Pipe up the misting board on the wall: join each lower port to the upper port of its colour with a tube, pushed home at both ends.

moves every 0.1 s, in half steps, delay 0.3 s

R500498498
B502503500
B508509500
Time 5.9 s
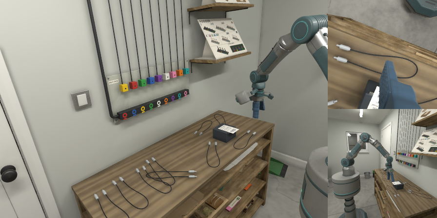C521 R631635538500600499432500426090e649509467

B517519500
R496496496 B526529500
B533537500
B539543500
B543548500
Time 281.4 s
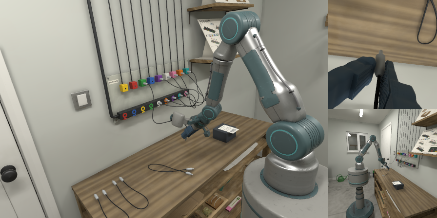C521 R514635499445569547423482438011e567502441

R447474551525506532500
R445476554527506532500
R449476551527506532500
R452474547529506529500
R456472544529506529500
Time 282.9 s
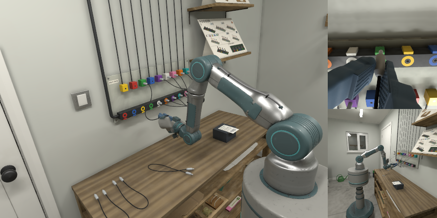C521 R481613532436471571435470430011e541542464

R493470507517502514500
R496484500509502507500
R500492498
hold
hold
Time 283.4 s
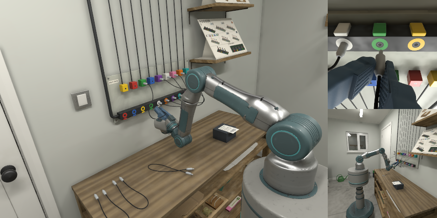C521 R478604536445447565438474426011e537551466

R497490508
R492482517
R486480523
R484486524500498502500
R482492522
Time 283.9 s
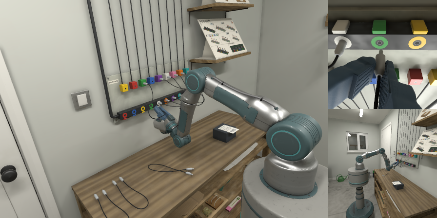C521 R477603537446446565438474426011e537551466

R484496518500500500500
R487496511
R489496507
hold
hold
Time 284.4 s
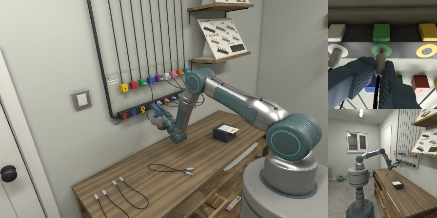C521 R473601543446446564438474426011e537552467

hold
R491496507500506498500
R489494511498512498500
R486492517498510498500
R480490524
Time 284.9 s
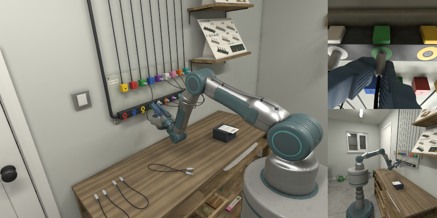C521 R473601543447446565437474427010e536553466

R477488528
R475486533
R479486528
R478486526
R489492513
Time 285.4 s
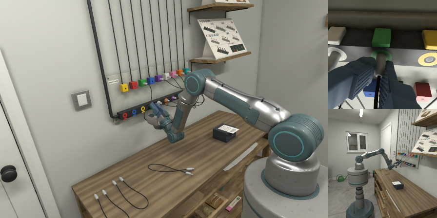C521 R472601544449448569433474431010e535553465

R500498502
R502498498
hold
hold
R502498500500498500516
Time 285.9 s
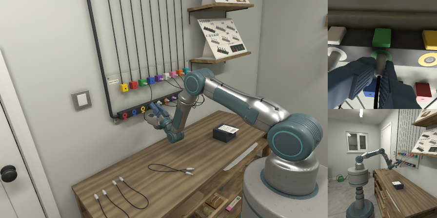C521 R472601544450447568433474431010e535552465

hold
hold
hold
hold
R507502493
R511508485
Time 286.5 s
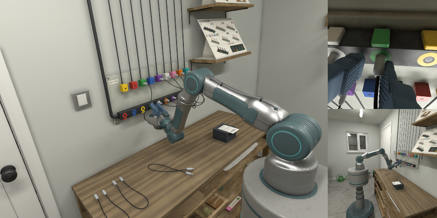C521 R471601544449447568433474430026e535552465

R519526472496502496500
R528544459491502493491
R533558451487502489500
R533560449485504487500
R530552455481512486500
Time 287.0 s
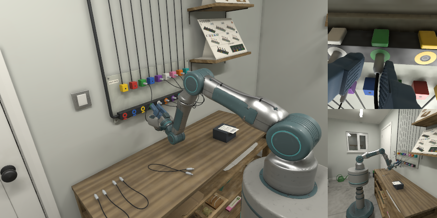C521 R474605541449450569433474431026e535552464

R527542463477522486500
R525534467477530488500
R525534467477532488500
R527536465477532488500
R531536463477534490500
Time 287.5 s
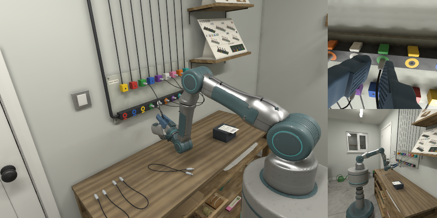C521 R481619530452468582423471443017e530547458

R531536463477534492500
R532536461477534494500
R532536461478534498500
R532536461478536500500
R530534461476536504500
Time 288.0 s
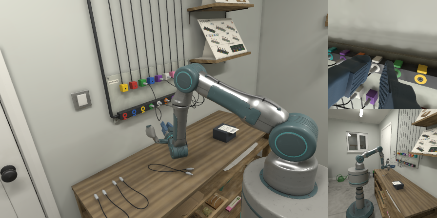C521 R489628521476489596408471474017e522543445

R530532461476536506500
R530532461479534508500
R531532463479534510500
R529530465479534512500
R529526467479534514500
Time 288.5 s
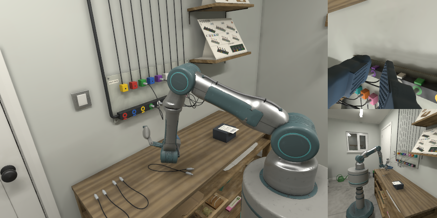C521 R496637511506509599406467509017e516541434

R527526467479532516500
R527526467479532516500
R527526467481532516500
R525526467482532518500
R525524469482532518500
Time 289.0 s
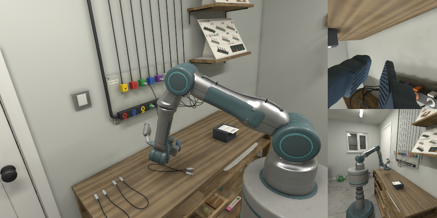C521 R503646503532528590417462541017e515539429

R525524469480530518500
R523524470480530520500
R521524470482532520500
R521524470482532520500
R521524468482532518500
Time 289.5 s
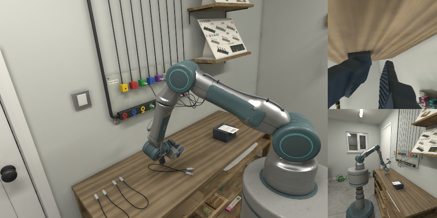C521 R509653494549548573439460568017e517536430

R521522468482532520500
R521522468484532520500
R519522470484532520500
R517522470484530518500
R514516477487526513500
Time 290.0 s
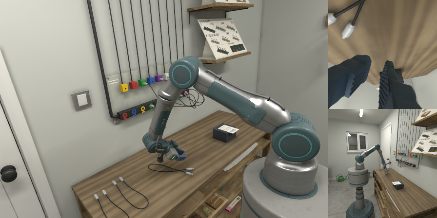C521 R514659486556567548468464587017e521533433

R510510483491518511500
R505504491495510507500
R504500496
hold
hold
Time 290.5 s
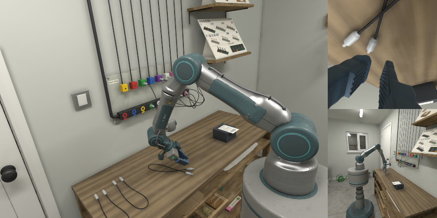C521 R517664480555578528492471595017e524532437

hold
hold
R504498500
hold
R504498502
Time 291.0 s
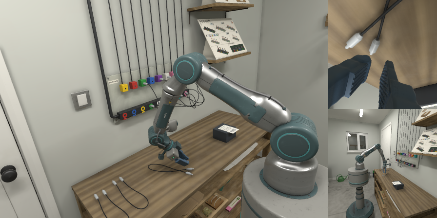C521 R517664480555579527493472596017e524532437

hold
hold
hold
hold
hold
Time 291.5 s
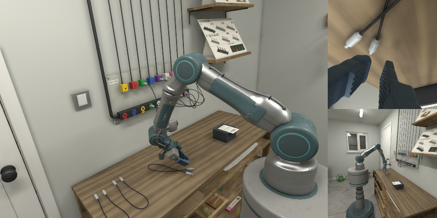C521 R517664481555579528493472596017e524532437

hold
R508506499501504494500
R512516499501510488500
R516528500500516480500
R518534502500520476500
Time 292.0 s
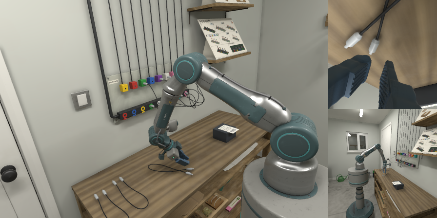C521 R517664480556578528493472596017e524533437

R520536500500520476500
R518534498500516480500
R514528499501508488500
R508522499
R504524498
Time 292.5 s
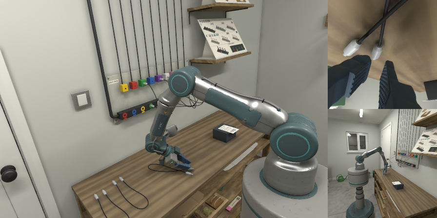C521 R521672481572567518502472596017e517550443

R504524496
hold
R503518490502500500487
hold
hold
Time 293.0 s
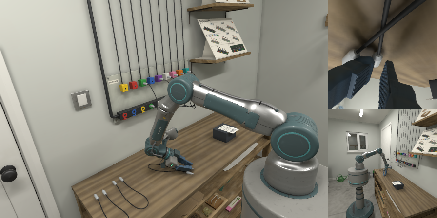C521 R522675482575564516503472596013e516554444

hold
R502504502
R502498502
R502490502
R500476500
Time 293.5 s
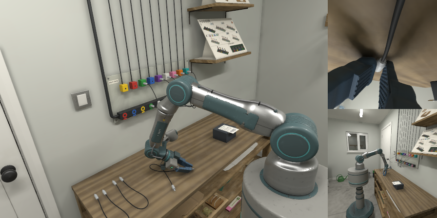C521 R522677480576563516503472596010e516554444

R498464498
R496452498
R492444501
R492446501
R494458499
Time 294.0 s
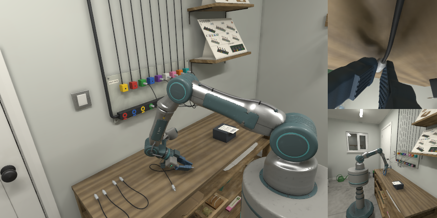C521 R522672481575564517503472596009e517549443

R498476498
R500490500
hold
hold
R500486500502492502500
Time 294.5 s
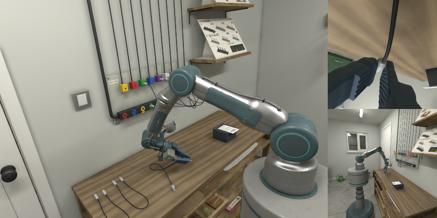C521 R520662481575564517503472596009e519544441

R496472500506482503500
R492454499508472503500
R490444499509466505500
R488438501509462505500
R488438501509462507500
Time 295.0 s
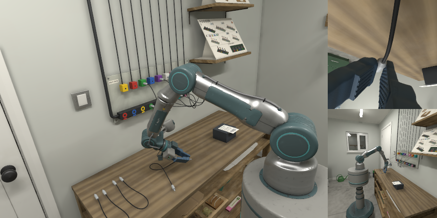C521 R519659481573564524496469595009e520538437

R486438501509462507500
R484438500507462507500
R484436500507462509500
R486436497507462509500
R486434497505462512500
